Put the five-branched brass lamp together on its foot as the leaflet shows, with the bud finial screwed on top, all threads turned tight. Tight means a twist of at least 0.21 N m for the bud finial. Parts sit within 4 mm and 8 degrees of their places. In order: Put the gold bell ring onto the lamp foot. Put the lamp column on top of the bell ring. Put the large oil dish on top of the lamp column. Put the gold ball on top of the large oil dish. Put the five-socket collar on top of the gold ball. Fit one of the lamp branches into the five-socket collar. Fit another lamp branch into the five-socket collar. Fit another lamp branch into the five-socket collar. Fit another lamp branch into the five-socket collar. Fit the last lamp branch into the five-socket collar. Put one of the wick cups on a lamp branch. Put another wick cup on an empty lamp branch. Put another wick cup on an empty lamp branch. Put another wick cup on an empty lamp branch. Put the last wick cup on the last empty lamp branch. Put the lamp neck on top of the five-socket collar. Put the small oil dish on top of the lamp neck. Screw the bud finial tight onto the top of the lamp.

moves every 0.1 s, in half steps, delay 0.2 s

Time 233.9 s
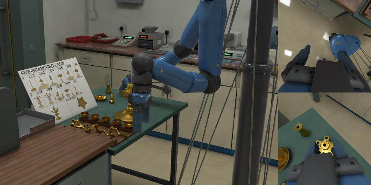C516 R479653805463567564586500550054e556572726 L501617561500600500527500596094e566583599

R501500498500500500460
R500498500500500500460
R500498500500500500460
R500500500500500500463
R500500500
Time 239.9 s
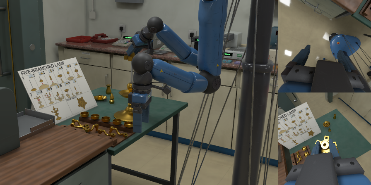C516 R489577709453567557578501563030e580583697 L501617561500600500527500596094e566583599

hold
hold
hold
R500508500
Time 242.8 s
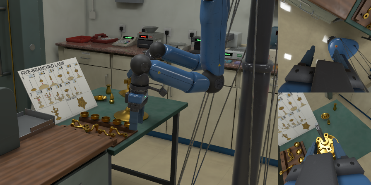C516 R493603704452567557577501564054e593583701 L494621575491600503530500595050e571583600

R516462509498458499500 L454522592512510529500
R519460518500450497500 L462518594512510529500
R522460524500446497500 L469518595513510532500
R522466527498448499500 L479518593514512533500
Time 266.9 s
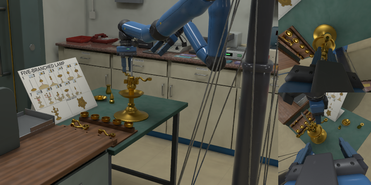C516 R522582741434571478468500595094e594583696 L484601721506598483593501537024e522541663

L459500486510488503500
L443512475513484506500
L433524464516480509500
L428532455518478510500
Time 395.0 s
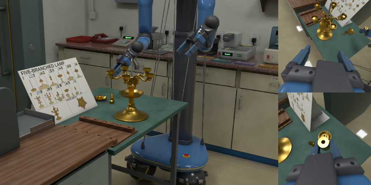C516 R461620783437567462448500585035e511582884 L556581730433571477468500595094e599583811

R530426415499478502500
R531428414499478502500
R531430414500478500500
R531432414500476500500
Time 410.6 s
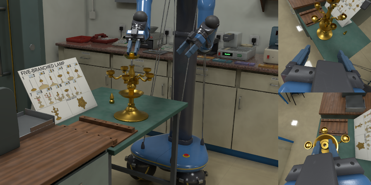C516 R490578706482570431403500525027e505568820 L556581730433571477468500595094e599583811

R500506503
R502506501
R500506500
R500506500
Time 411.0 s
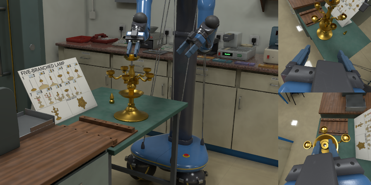C516 R490580706482570431403500525027e506568821 L556581730433571477468500595094e599583811

hold
hold
hold
R502504501
R500510500
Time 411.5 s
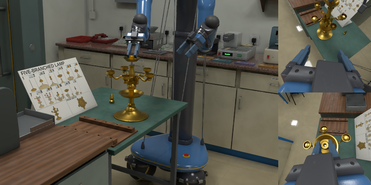C516 R490580706482570431403500525027e506568821 L556581730433571477468500595094e599583811

R500518500
R499522502
R500520503
R502516501
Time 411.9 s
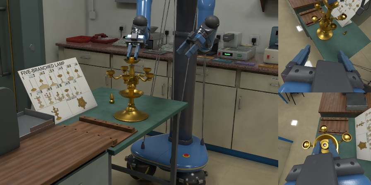C516 R490584706482570431403500525027e506569822 L556581730433571477468500595094e599583811

R500510500
R500506500500500500521
hold
hold
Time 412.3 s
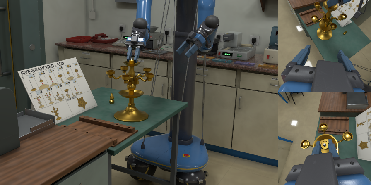C516 R490586706482570431403500526027e506570823 L557581730433571477468501595094e599583811

hold
hold
hold
hold
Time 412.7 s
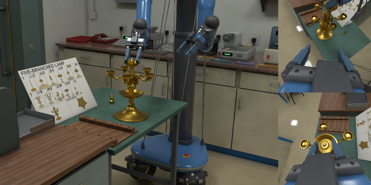C516 R490587706482570431403500526047e506570823 L556581730433571477468500595094e599583811

hold
R500496506
R502488513
R507478522
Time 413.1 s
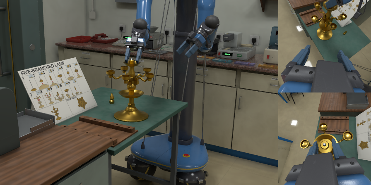C516 R490587707482570431403500526048e506570823 L556581730433571477468500595094e599583811

R508470531
R509470536503498500500
R510476537507496498503
R510492547513492498500
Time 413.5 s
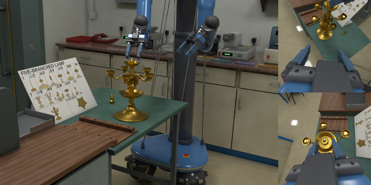C516 R492581713483571431403500525048e506572826 L556581730433571477468500595094e599583811

R508510559518488497500
R502526572522484495500
R496536578526482494500
R488544579529482496500
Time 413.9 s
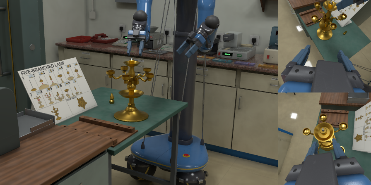C516 R493583726490579440401500517051e505574831 L556581730433571477468500595094e599583811

R481550575528482498500
R472554570528482498500
R464556564530482499500
R458562559528482501500
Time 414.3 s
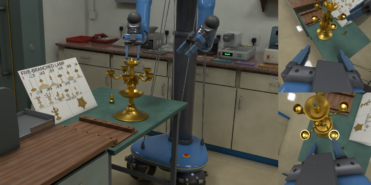C516 R489593742499590456400500503051e503577838 L556581730433571477468500595094e599583811

R453566552527482502500
R448568545527484502500
R444572539526484504500
R444576532523486504500
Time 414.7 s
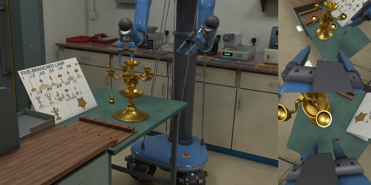C516 R479607754503597476401500489051e499577840 L556581730433571477468500595094e599583811

R447580526520486504500
R449586520517488504500
R456588515517490504500
R468582510513492503500
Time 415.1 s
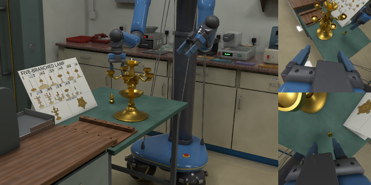C516 R467626760502600492402500479051e495576838 L556581730433571477468500595094e599583811

R482572506507494504500
R490552502505496504500
R497532500
R500514500
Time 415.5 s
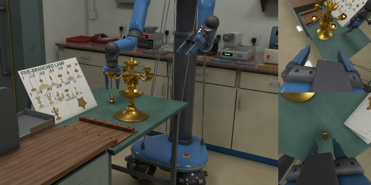C516 R462641761500600500404500474051e493574834 L556581730433571477468500595094e599583811

hold
hold
hold
hold
R500506500
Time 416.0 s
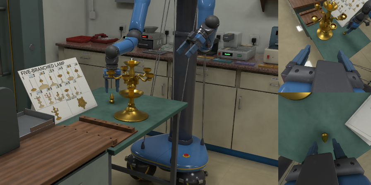C516 R462643761500600500404500474051e493574834 L556581730433571477468500595094e599583811

R500516500
R498534499
R498548499
R500552500
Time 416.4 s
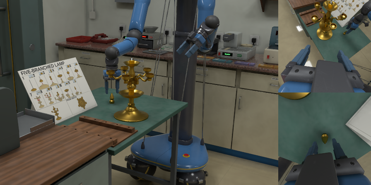C516 R462647761500600500404500474051e493573833 L556581730433571477468500595094e599583811

R502550501
R500538500
R500522500
R499510502
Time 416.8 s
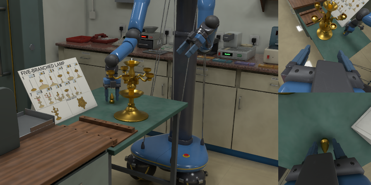C516 R462658761500600500404500474051e491572830 L556581730433571477468500595094e599583811

R500502500
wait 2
R500500500500500500460
R500500500500500500460
R500498500500500500460
hold
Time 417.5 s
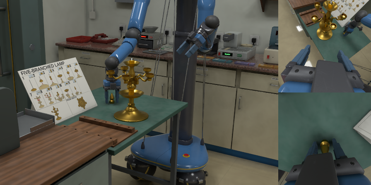C516 R462659761500600500404500474051e491571829 L556581730433571477468500595094e599583811

R500500500500500500460
hold
R500500500
R500494503
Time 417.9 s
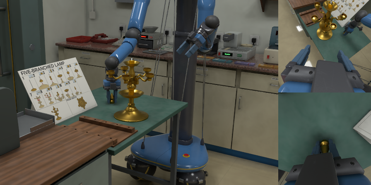C516 R462659761500600500404500474029e491571829 L556581730433571477468500595094e599583811

R502486504
R502470501498496499500
R501454496498490499500
R497434485500478500500
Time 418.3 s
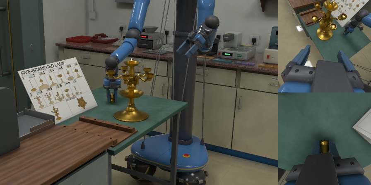C516 R462656761500600500404500472029e492573832 L556581730433571477468500595094e599583811

R496422473502466501500
R495414462500460500500
R497408458501458498500
R499406455501456498500
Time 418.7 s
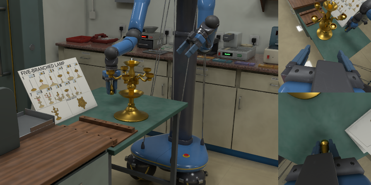C516 R461640756500600499413500451029e492572830 L556581730433571477468500595094e599583811

R502408454500456500500
R503410456500456500500
R505410454500454500500
R510412451500452500500
